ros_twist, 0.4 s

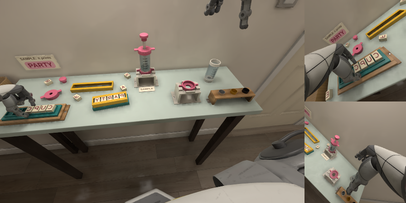R 439 -352 337, 0 0 -100, 100 0 0, 104, tips 9 -10 133, 25 112 135, 7 113 135, -11 113 131. L 601 311 42, 0 0 -100, -97 22 0, 22, tips 14 -24 134, 16 -78 135, 7 -47 80, -11 -43 71. Base. Camera 127 -28 449, 62 -24 -75, -35 -94 0

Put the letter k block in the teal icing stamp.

right_twist: {linear: {x: 0.000, y: 0.001, z: 0.000}, angular: {x: 0.00, y: 0.00, z: 0.00}}
right_gripper: {position: 0.104}
right_thumb: {thumb_x: 0.000, thumb_y: 0.000, thumb_z: 0.000}
right_index: {index_x: 0.000, index_y: 0.000, index_z: 0.000}
right_middle: {middle_x: 0.000, middle_y: 0.000, middle_z: 0.000}
right_ring: {ring_x: 0.000, ring_y: 0.000, ring_z: 0.000}
left_twist: {linear: {x: 0.020, y: -0.083, z: 0.089}, angular: {x: 0.05, y: 0.01, z: -0.15}}
left_gripper: {position: 0.016}
left_thumb: {thumb_x: 0.001, thumb_y: -0.014, thumb_z: -0.003}
left_index: {index_x: 0.001, index_y: 0.011, index_z: 0.000}
left_middle: {middle_x: 0.000, middle_y: 0.000, middle_z: 0.002}
left_ring: {ring_x: 0.000, ring_y: 0.000, ring_z: 0.000}
cmd_vel: {linear: {x: 0.000, y: 0.000}, angular: {z: 0.000}}
